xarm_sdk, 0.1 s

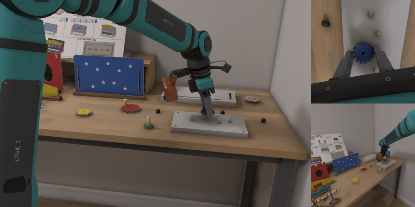R 684 -294 835, 11 -23 -97, -90 -43 0, 45. Camera -252 -441 1210, 88 31 -36, 34 -94 2
arm.set_servo_cartesian([684.5, -294.1, 834.6, 179.8, -14.7, -64.6])
arm.set_gripper_position(347)

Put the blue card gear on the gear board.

arm.set_servo_cartesian([684.6, -293.8, 825.1, 179.8, -14.7, -64.5])
arm.set_gripper_position(286)
